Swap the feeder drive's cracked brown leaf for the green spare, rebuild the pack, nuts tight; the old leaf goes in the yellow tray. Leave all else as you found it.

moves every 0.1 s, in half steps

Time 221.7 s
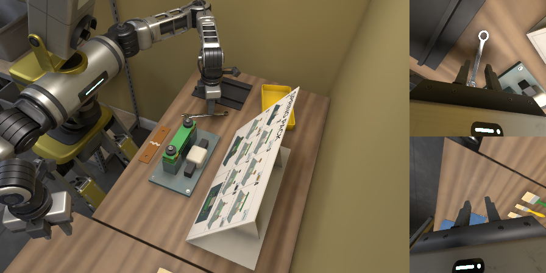C551 R424668315500600500598500522032e358641302 L508698442500600500511500401034e497648513

L501550503
L500536500500500500500
L500520500
hold
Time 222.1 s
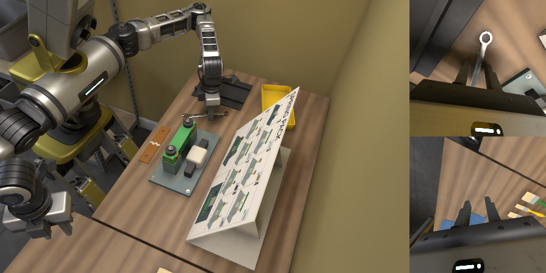C551 R424668315500600500598500522032e358641302 L508707442500600500512500401034e497651513

hold
L500500500500500500466
hold
hold
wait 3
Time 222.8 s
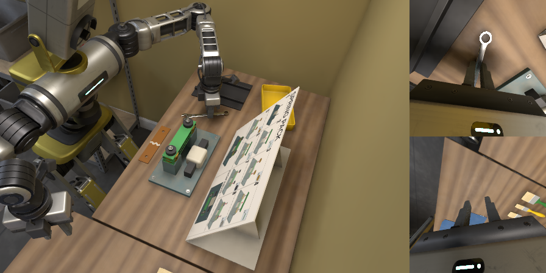C551 R424668315500600500598500522032e358641302 L508706442500600500512500401012e497651513

L500492500
L500480500
L500466500500492500500
L500456500500480500500
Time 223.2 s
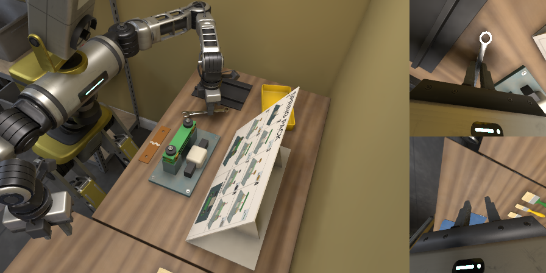C551 R424668315500600500598500522032e358641302 L508701442500600500516500401012e497650513

L501450498500470500500
L500444496499466502500
L498444495499464502500
L499446493500466500500e506476491
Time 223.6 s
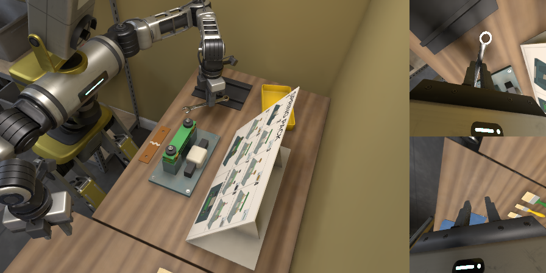C551 R424668315500600500598500522032e358641302 L508689441500600499541500409012e497647512

L497450490500468500500
L497456490502470501500
L498460488500472500500
L497462486500474500500
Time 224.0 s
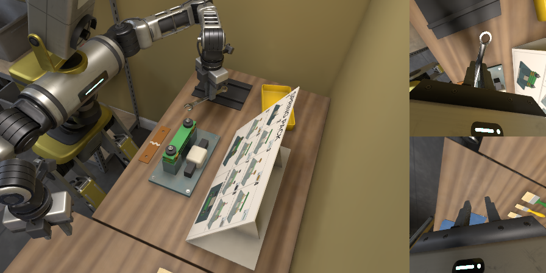C551 R424668315500600500598500522032e358641302 L508680439500600500560500420012e499642509

L496466483500476500500
L496470483500480500500
L496478483500482500500
L495486481500484500500
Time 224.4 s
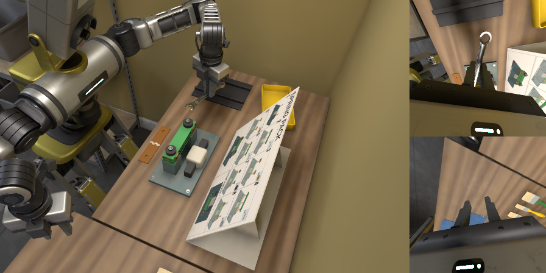C551 R424668315500600500598500522032e358641302 L507674435500600500572500430012e501639505

L495496481499484502500
L496506483499484502500
L498510488500488500500
hold
